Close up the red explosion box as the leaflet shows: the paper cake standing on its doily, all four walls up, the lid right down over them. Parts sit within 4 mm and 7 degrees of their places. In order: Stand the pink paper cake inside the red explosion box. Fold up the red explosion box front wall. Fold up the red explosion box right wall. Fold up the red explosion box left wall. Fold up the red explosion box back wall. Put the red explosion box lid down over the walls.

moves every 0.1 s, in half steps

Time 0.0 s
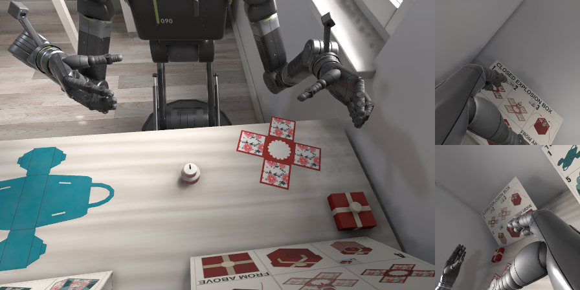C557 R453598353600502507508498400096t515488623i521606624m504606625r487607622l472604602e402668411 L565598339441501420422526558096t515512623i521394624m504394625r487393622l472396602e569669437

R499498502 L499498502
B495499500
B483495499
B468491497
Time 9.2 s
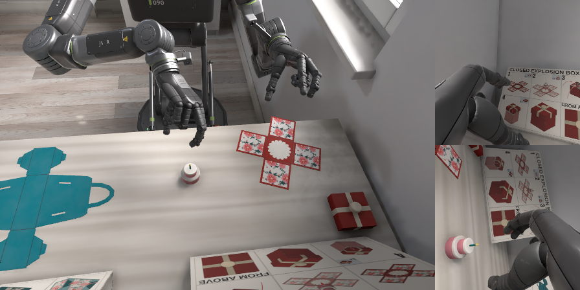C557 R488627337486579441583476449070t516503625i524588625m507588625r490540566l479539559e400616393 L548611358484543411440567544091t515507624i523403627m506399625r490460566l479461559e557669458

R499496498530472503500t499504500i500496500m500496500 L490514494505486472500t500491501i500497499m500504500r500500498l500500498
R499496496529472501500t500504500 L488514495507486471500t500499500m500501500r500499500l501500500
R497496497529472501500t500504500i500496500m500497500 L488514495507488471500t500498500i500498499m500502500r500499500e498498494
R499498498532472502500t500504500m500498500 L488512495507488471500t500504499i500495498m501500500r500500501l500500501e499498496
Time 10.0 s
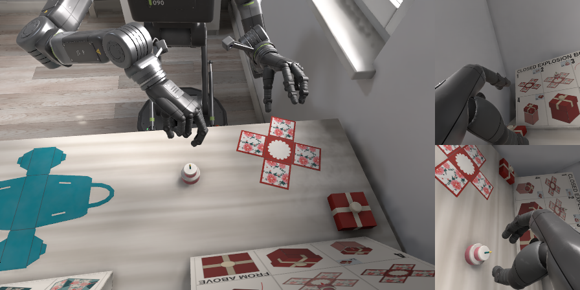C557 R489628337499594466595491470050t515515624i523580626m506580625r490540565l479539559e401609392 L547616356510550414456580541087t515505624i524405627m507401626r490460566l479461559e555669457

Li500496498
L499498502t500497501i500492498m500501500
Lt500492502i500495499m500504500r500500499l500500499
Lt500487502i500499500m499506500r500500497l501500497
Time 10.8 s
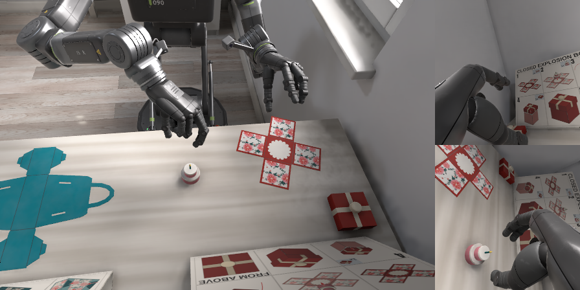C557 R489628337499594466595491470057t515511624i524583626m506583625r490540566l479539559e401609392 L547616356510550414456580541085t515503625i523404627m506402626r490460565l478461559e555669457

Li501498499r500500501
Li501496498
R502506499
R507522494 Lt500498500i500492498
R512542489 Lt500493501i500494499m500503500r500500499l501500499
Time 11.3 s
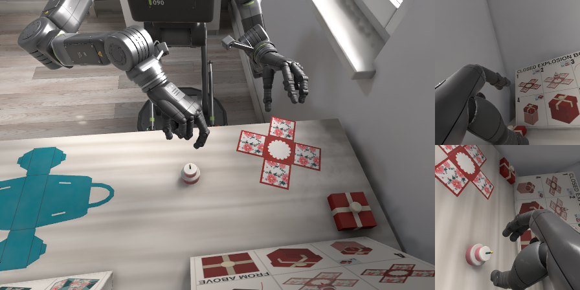C557 R490630336499594466595491470057t515511624i524583626m506583625r490540566l479539559e401610392 L547616356510550414456580541087t515505624i524403627m506401625r490460566l478461559e555669456

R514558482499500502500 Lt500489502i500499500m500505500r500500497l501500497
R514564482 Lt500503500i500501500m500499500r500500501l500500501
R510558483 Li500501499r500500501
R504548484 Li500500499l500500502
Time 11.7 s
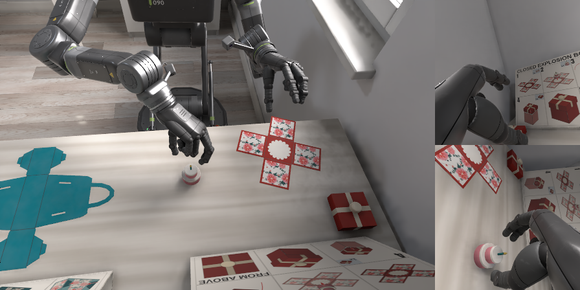C557 R492642333497594466595492470057t515511624i524583626m506583625r490540566l479539559e405616393 L547616356510550414456580541086t515503625i524402626m506402626r490460566l479461559e555669456

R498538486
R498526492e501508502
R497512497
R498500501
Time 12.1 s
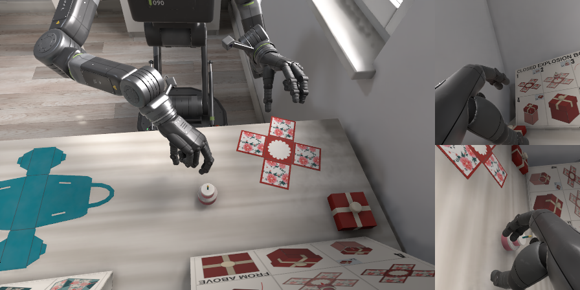C557 R492649330497594466595492470057t515511624i524583626m506583625r490540566l479539559e406618393 L547616356510550414456580541089t515505625i524401625m506401625r490460566l479461560e555669456

hold
hold
hold
R499480502
R502460499
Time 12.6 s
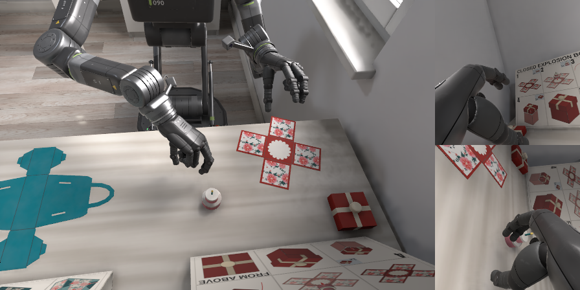C557 R492648330497594466595492470057t515511624i524583626m506583625r490540566l479539559e405618393 L547616356510550414456580541089t515505625i524401625m506401625r490460566l479461560e555669456

R517448485
R533454469
R549476450
R557500442499502498500
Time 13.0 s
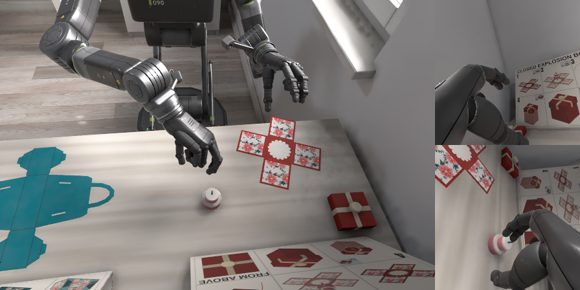C557 R498640324498594466595492470057t515511624i524583626m506583625r490540566l479539559e415611391 L547616356510550414456580541089t515505625i524401625m506401625r490460566l479461560e555669456

R548520448e588476504
R532530463e564480506
R510534475e538488504
R500534484e522498505
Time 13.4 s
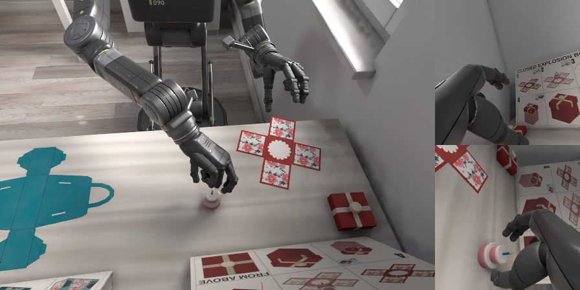C557 R506646316498594466595491470057t515511624i524583626m506583625r490540566l479539559e429607392 L547616356510550414456580541089t515505625i524401625m506401625r490460566l479461560e555669457

R496522493e511500501
R498508499e504502501
hold
hold
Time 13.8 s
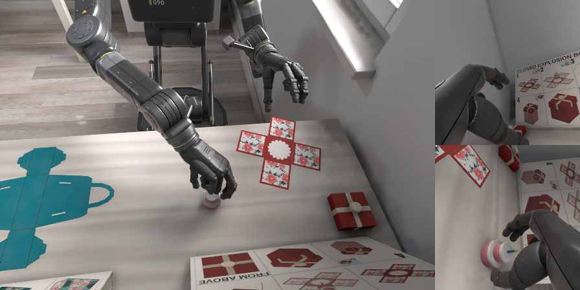C557 R506649314498594466595491470057t515511624i524583626m506583625r490540566l479539559e430607393 L547616356510550414456580541089t515505625i524401625m506401625r490460566l479461560e555669457

hold
hold
R501504496
R503508489t500504500i500497500m500497500
R504506491t500509500i500492500m500492500
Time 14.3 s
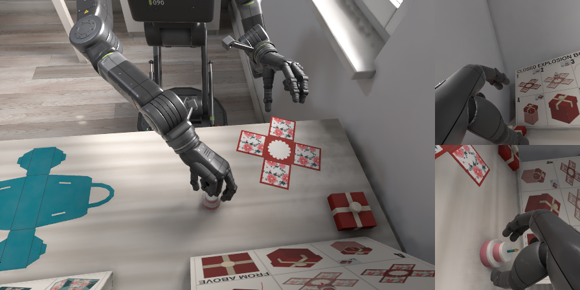C557 R506650313498594466595491469055t515512624i524582626m506582625r490540566l479539559e433607393 L547616356510550414456580541089t515505625i524401625m506401625r490460566l479461560e555669457

R501500498t500512500i500488500m500488500
Rt500511500i500488500m500488500
Rt500510500i500487500m500488500
Rt500509500i500494500m500495500
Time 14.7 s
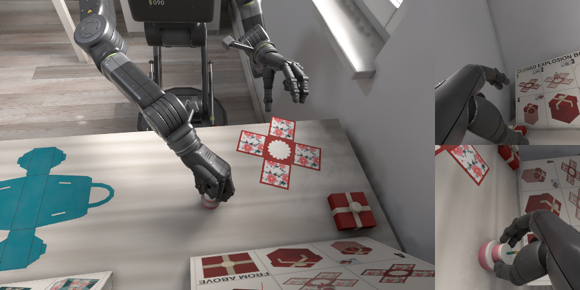C557 R507650312498594466595491469028t515525625i524567626m507568626r490540566l479539559e434607394 L547616356510550414456580541089t515505625i524401625m506401625r490460566l479461560e555669457

Rt500499500i500499500m500499500
Rt500504499i500499499m500498499r500500499
Rt501508497i499496498m500495498r500500497l500500497
Rt501512497i499495499m500494498l501500497
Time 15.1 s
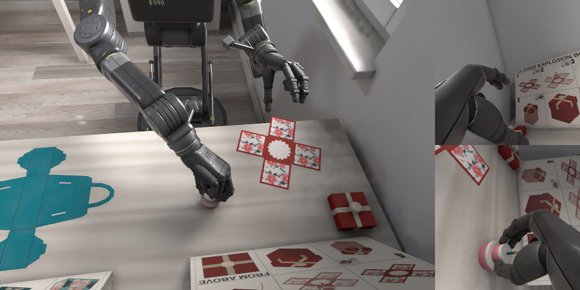C557 R507650312498594466595491469026t515525625i524565625m507568625r490540565l478539559e434607394 L547616356510550414456580541089t515505625i524401625m506401625r490460566l479461560e555669457

R499494502t501511497i499495499r500500497 L499498502501500496500t500499500i500501500m500501500
R499474502i499494499m499493498r500500497l501501498e499478496 L496504499504494484500t500497500i500502500m500502500
R495448503r500500497l501500498e492460494 L495512495507488473500t500500499
R483422505t501511498r500500497l500500498e475446490 L492518494508484467500t500499500i500501500
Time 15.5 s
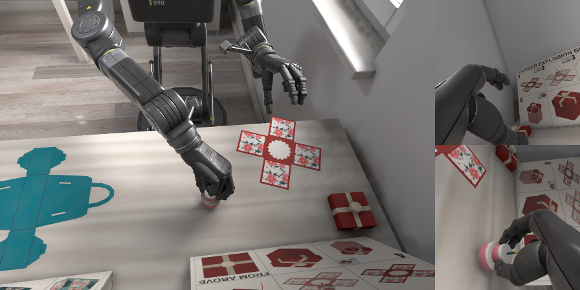C557 R507646312498594466595491469025t515526624i523565625m506567625r490540561l479540555e433603393 L547617355518551416462583542085t515503625i523403625m506403625r490460566l479461560e555669456

R468412511r500500497l500500498e454450489 L492518494510486466500t500494501i500504501m500504500r500499498l500500498
R436432517 L496520493519496470500t500499500i500499500m500500499r500499500l501500500
R411460521t500512497m500495498r500501498l500501498 L500518494527506478500t500502500i500499500m500499500r500500501
R393484526502500499500 L504520493533510483500t500503499l500500501
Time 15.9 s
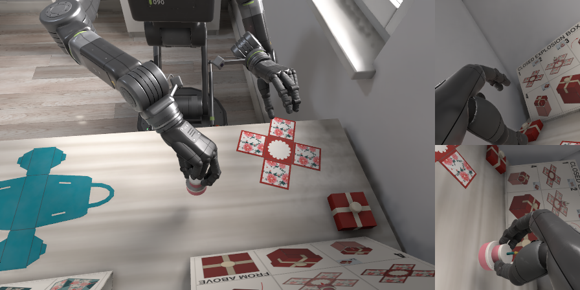C557 R498633314498594465595491469025t515526624i523565625m506566625r491540558l479540553e417597390 L547621354532554422476584548082t515501625i523404626m506404625r490459565l479461559e558667455

R391490527 L507518494535510485500
R389494527m500494498r499501499l500501499 L509518494535512485500
R391494527e395506519 L509518496535512485500
R391496527e399504526 L514518496535512485500
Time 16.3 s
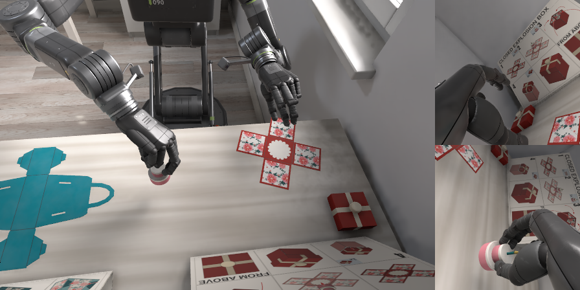C557 R474631320498594466595491469025t515526624i523565625m506567625r490541557l478541551e394598393 L549627353533569436491570571085t515503624i523403626m506403625r490460566l479461560e566660450

R389496527r500502499e405504531 L514516496535510485500
R391496527502498499500e410508536 L514516496535510485500
R391496527e416510541 L514518496535512485500
R391494527e421506544 L515518496536512486500
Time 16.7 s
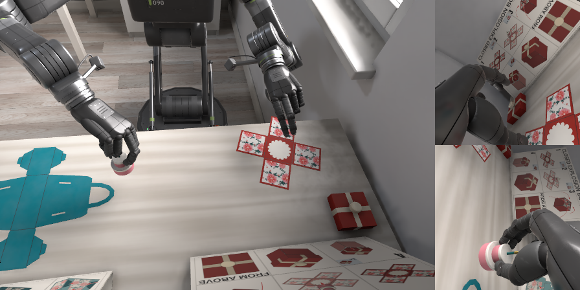C557 R452631325499594466595490470025t515526624i523565625m506567625r490543556l478542551e374600400 L552632352537580452504550587085t515503624i523403626m506403625r490460566l479461560e573653445

R395492526 L515516496534510487500
R409496522 L516518498533510485500
R430496518 L514516498531510486500
R461496510 L510510499520508491500
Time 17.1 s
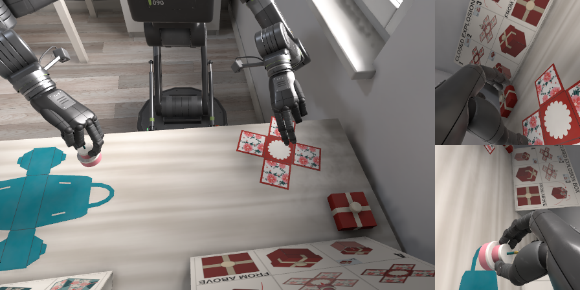C557 R434630329499594466595490470025t515526624i523565625m506567625r490543556l478542551e362601408 L555636352543585469515527595085t515503624i523403626m506403625r490460566l479461560e576647441

R485498504501500502500
hold
hold
hold
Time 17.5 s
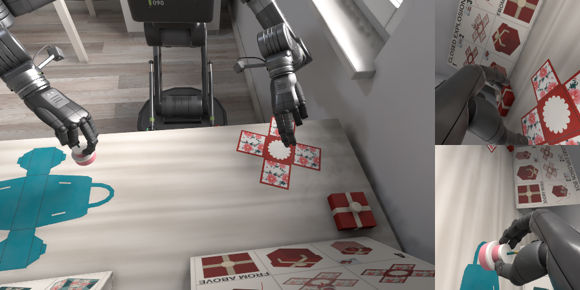C557 R432630329498594466595491470025t515526624i523565625m506567625r490543556l478542551e361601409 L556636352544585471517524596085t515503624i523403626m506403625r490460566l479461560e577646440

hold
hold
R501496502
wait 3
L512512497506500500500
L523528492513498503500
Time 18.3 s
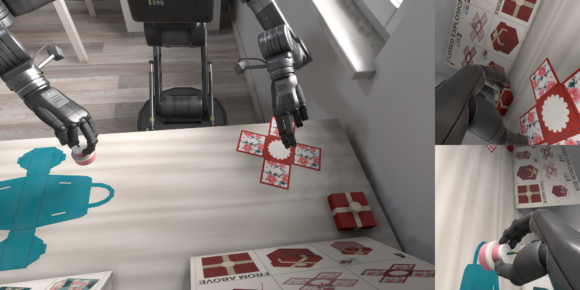C557 R432630329498594466595491470025t515526624i523565625m506567625r490543556l478542551e361600409 L557638351544586474517521596085t515503624i523403626m506403625r490460566l479461560e577646440

L538546486520498505500
L545558484524500504500
L545558484523500502500
L536552488517500502500
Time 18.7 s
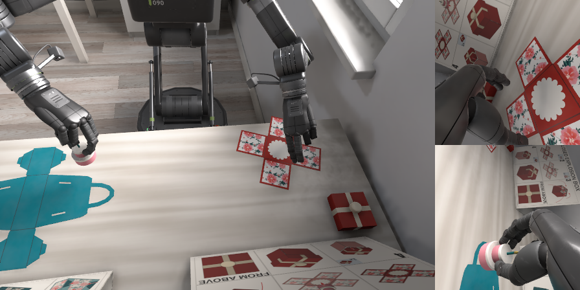C557 R432630329498594466595491470025t515526624i523565625m506567625r490543556l478542551e361601409 L566650348541590488516506599085t515503624i523403626m506403625r490460566l479461560e578645440

L525542493
L518534497
L510520499
L504506501500500500500
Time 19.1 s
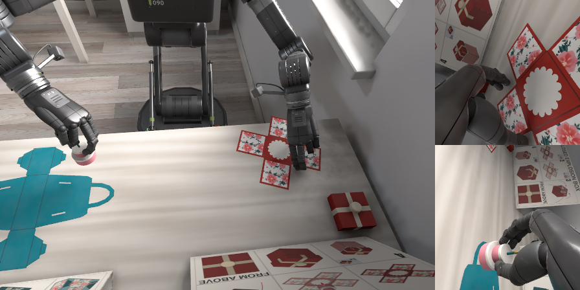C557 R432630329498594466595491470025t515526624i523565625m506567625r490543556l478542551e361600409 L569656348541591490516504599085t515503624i523403626m506403625r490460566l479461560e578646442

R501498502
hold
hold
hold
hold
L501496502
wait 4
L499500502
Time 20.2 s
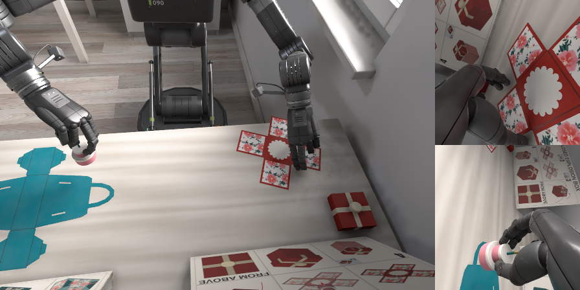C557 R432630329498594466595491470025t515526624i523565625m506567625r490543556l478542551e361601409 L569656348541591490516504599085t515503624i523403626m506403625r490460566l479461560e578646442

L499504502
L499504502
L496502501t500497500i500503500m500504500
L493502504t500494501i500501500m500502500r500500499
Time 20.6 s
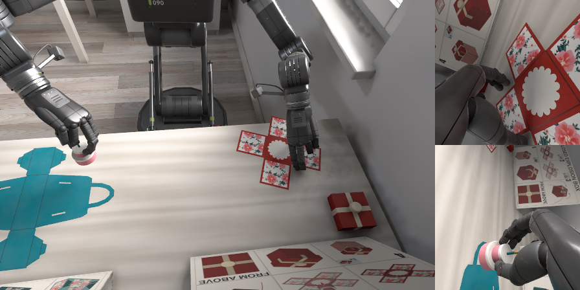C557 R432630330498594466595491470025t515526624i523565625m506567625r490543556l478542551e361600409 L569657348541591490516504599083t514502624i523404626m506405625r490460566l479461560e578646442

L489504505t501489501i500503500m500504500r500500497l500500498
L487504505t501486501i500505501m500505500l501500497
L481506505i501506501m500505500r500500497
L475506507500498500500t503493500r500500497l501499497
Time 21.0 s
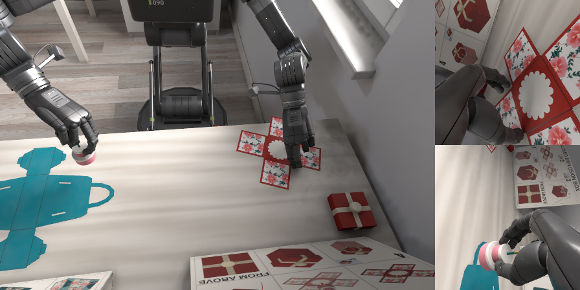C557 R432630330498594466595491470025t515526624i523565625m506567625r490543556l478542551e361601409 L566657348541591489515505599068t512492625i522407626m506410625r490460563l479461557e577647442

L465506507501496502500t503500500i501504500r500500497
L453506508501494504500t503504500i501502500m500499500r500500497l500500498
L442504509503494505500t503508500i502499499m500497500r500499498l500500498
L440504509504494507500t504508500m500496500r499499501l500500501
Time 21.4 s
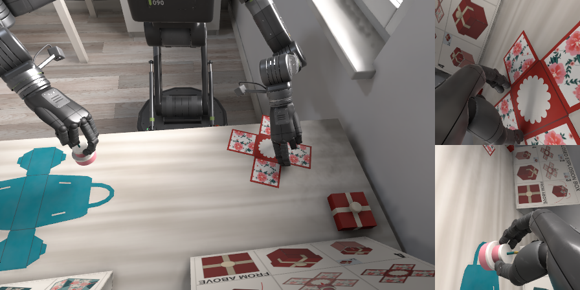C557 R432630330498594466595491470025t515526624i523565625m506567625r490543556l478542551e361601409 L556657350539591491511505599072t512495625i522408625m506409625r491459559l479460554e573649440

L442502507502492508500r499500503l500500503
L442500507502492508500m500499500r500500504
L442500507502494508500
L443500505502494508500
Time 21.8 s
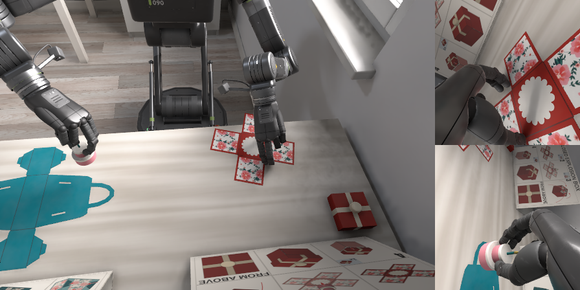C557 R432630329498594466595491470025t515526624i523565625m506567625r490543556l478542551e361601409 L545657351535593494506504600077t512500624i523407625m506407625r490459563l479460557e567651435

L443500505502492508500r500500501l500501501
L443500505502492508500
L443502503502492508500r500500501l500500501
L443502503500492508500t502499500
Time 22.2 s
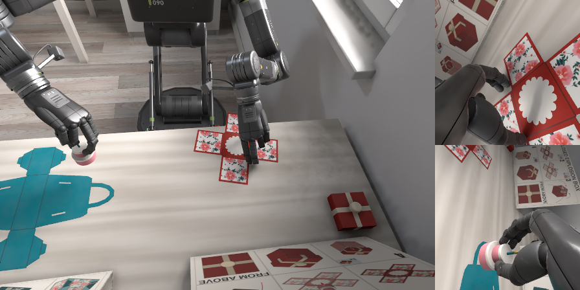C557 R432630330498594466595491470025t515526624i523565625m506567625r490543556l478542551e361601409 L533657351530595497500503600078t513500624i523407625m506407625r490459564l478461558e559653431

L443502503500492508500
L442502501500492508500
L442504499500494508500
L444504500500494508500
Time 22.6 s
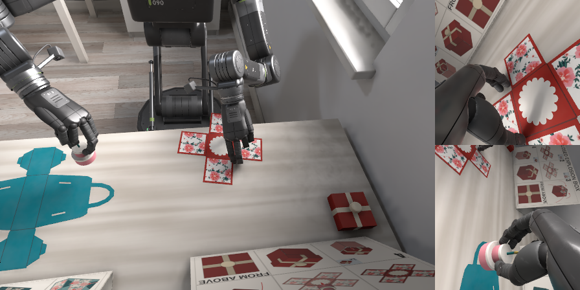C557 R432630330498594466595491470025t515526624i523565625m506567625r490543556l478542551e361600409 L522657351525597498495503600078t512500624i523407625m506407625r490459565l478461558e551654427

L444502498500492508500
L444498498502492508500
L446496498500492508500
L446494498500492508500
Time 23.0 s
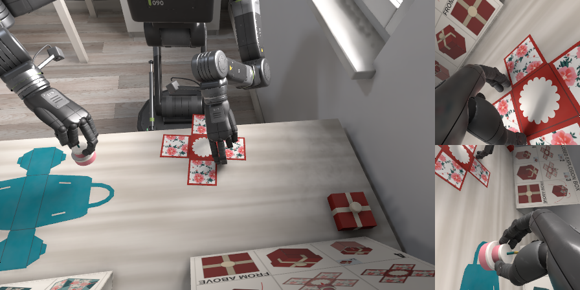C557 R432630329498594466595491470025t515526624i523565625m506567625r490543556l478542551e361601409 L511657350520598500490502599077t514499624i524407625m506407625r490459565l478461558e542654424

L447496495500492508500
L445498496500494506500
Rt499511498 L445500496498494507500t500501500i500499500r500500501l501500501
L445502494498492509500
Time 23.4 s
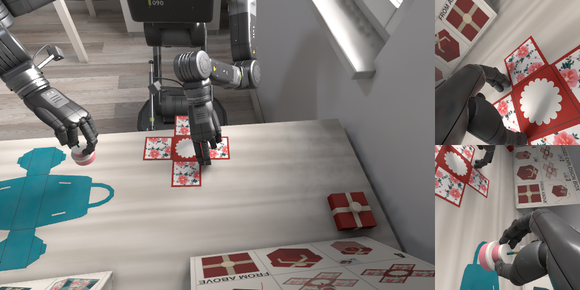C557 R432630329498594466595491470025t514526624i523564625m506567625r490543556l478542551e361600409 L499657349515599500485502599077t514499624i524407625m506407625r490459565l479461559e533653421

L513498503499502498500
L537496507t501500500
Rt501512497 Lt501500500
hold
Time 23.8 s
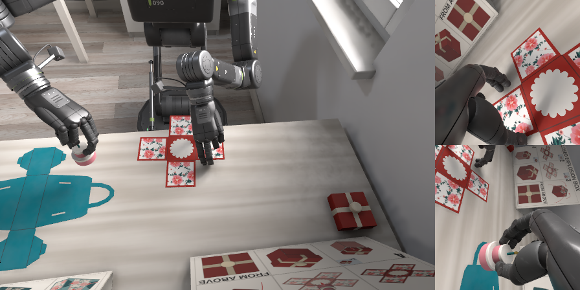C557 R432630329498594466595491470025t513526625i523564625m506567625r490543556l478542551e361600409 L502657349517599500486502599078t515500624i524407625m506407625r490459566l479461559e534654422

hold
R512500507500498500500 L501474502t500503500i500497500m500497500e516478481
R526500512500494500500 L501450504t500506500i500494500m500494500e531458467
R544502517500490500500 L498442515492506500500e541460475
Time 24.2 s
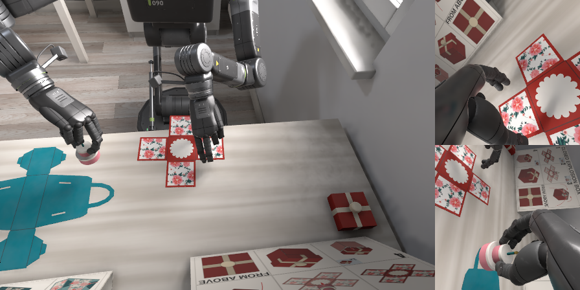C557 R435630331499594466596491473025t514526624i523564625m506567625r490543556l478542551e361601409 L502650349517599500487503599087t515504624i524402625m506403626r490459566l479461559e537650418

R554504523500488500500t502511497 L492456531485514498500t500501500i499500500m500499500e544480495
R563506527500488500500 L488476540476522496500t500498500i500502500e543504515
R565506526500488500500 L486494543473524493500t500497500i500503500m500502500e542522532
R567506528500486500500 L485506545471526493500t500497501e540530541
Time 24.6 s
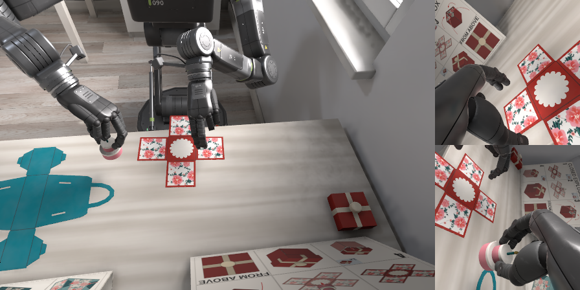C557 R447632335502594466598491481025t514526624i523564625m506567625r490543556l478542551e365601406 L499647356519596480502520598084t515503624i524404625m506403625r490459566l479461559e546649420

R565506526500486500500 L484506548471526493500t500492501i500504501m500504500r500500499l500500499
R565508528500486500500 L484508550469528494500t500496500i500504500m500504500r500500501l500500501
R567506528500486500500 L486508547469526494500t500499500i500502500m500501500r500501500l500501500
R567506528500484500500 L486510547471526493500t500502499m500501500r500500501l500500501
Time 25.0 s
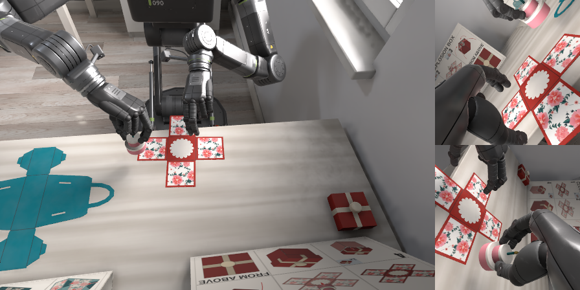C557 R461634341505594467599491491025t514526624i523564625m506567625r490543556l478542551e371603402 L496648365518588457521539590077t515499625i524408625m506406625r490460566l479461559e554655430

R565506526500486500500 L485508545472526495500t500498500i500505500m500505500
R564506524500486500500 L485508545472526495500i500505500m500505500
R565506526500486500500e541498481 L486510547471526493500t500496500i500505500m500505500
R565506526500486500500 L486510547469526494500i500504500m500505500
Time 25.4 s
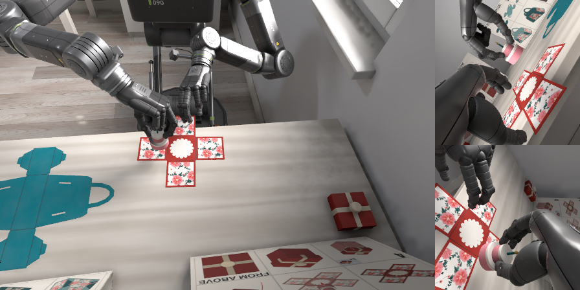C557 R474635346508594468600491501025t514526624i523564625m506567625r490543556l478542551e379604398 L492650373512577437539555574068t515495625i524413625m506412626r490459566l479461560e564658441

R563506527500486500500 L485510545469526494500t500497500i500505500m500505500
R556512525500488500500 L485510545471528493500t500497500m500504500
R547518521500490500500 L485510545471528493500t500497500i500504500m500505500e549490553
R528522511500494500500 L486510543472526495500t500497500e545488552
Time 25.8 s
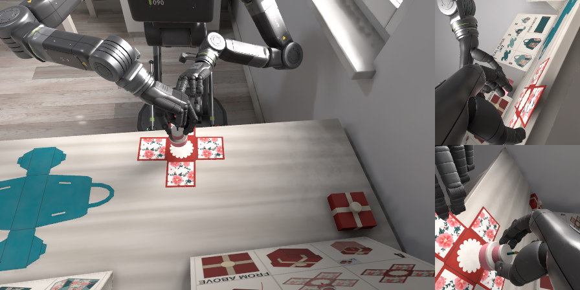C557 R485639350511594469599492509025t514526624i523564625m506567625r490543556l478542551e387605395 L489651381502562421554566553059t515492625i524418625m506418626r490459566l479461560e573657453

R510522506 L486510541472524495500t500497500e536490549
R501514502 L489506528482516496500t500496500
Lt500496500
Lt500498500i500502500m500502500r500500499l500500499
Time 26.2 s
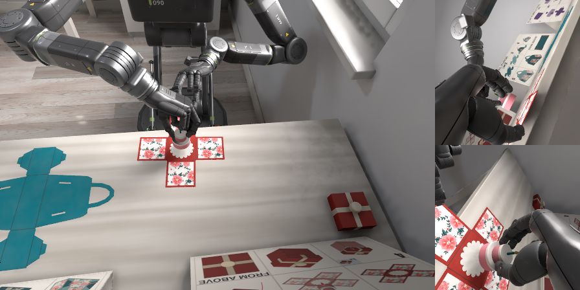C557 R486641350511594469599492510025t514526624i523564625m506567625r490543556l478542551e388607395 L487652386496553416559569541053t516488625i524419625m506420626r490459566l479461560e578656460

L500498500500500500500t500494499i500504499m500504499r500500497l500500498
Lt499499500i500500499m500499500r500501500l500501500
R499504502 Li500498500m500498500l500500501
R497518503 Lt500502500
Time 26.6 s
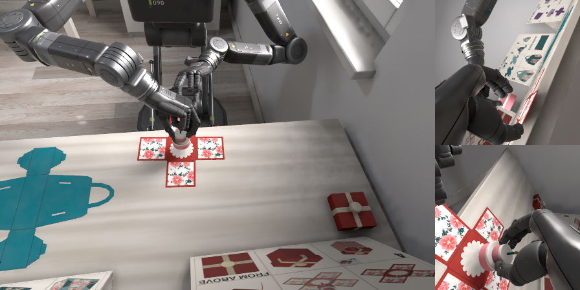C557 R486642350511594469599492510025t514526624i523564625m506567625r490543556l478542551e388607395 L487652386496553416559569541051t515486625i524420625m506420625r490460566l479461560e578656460

R497528505502500499500
R497530505
R499526502
R499520502
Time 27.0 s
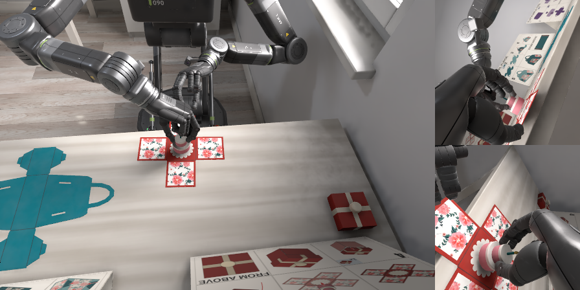C557 R485648351511595470599491510025t514526624i523564625m506567625r490543556l478542551e388610395 L487652385496553416559569541052t515487624i524419625m506420625r490460566l478461560e578656460

R499514502
Rt502512498
hold
hold
Rt501506499i500498500m500497499
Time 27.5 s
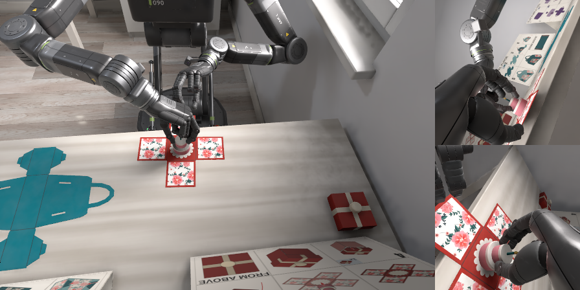C557 R485650351511595470599491510025t515526625i523564625m506567625r490543556l478542551e388611395 L487652386496553416559569541052t515487624i524419625m506420625r490460566l478461560e578656460

Rt500500499i500499500m500499500
Rt500499500i500501500m500501500
Rt500499500i500502500m500502500
Rt500498500i500503500m500503500
Rt500498500i500503500m500503500
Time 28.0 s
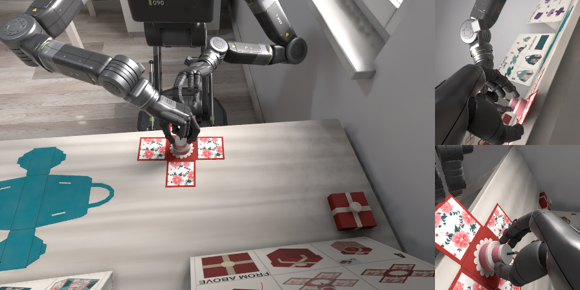C557 R485650351511595470599491510030t515523625i524567626m506569625r490543556l478542551e388611395 L487652386496553416559569541052t515487624i524419625m506420625r490460566l478461560e578656460

Rt500493500i500510500m500508500r500498503l500499501
Rt500490500i500512500m500510500r500497504l500498505
Rt500492500r500498506l500499504
Rl500499502
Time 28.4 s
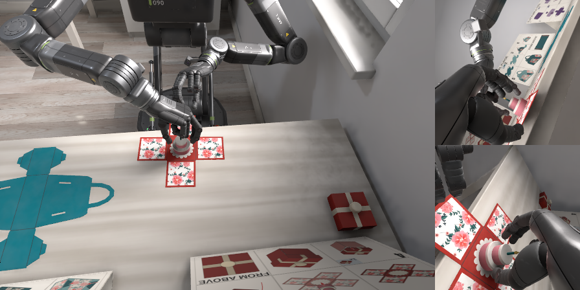C557 R485650351511595470599491510050t514514625i524579626m506579626r490540560l478540555e388611395 L487652386496553416559569541052t515487624i524419625m506420625r490460566l478461560e578656460

Rl500500502
Rt501500500r500500502
R499490504r500500502l501500502
R496476507r500500502l501500502e494484500
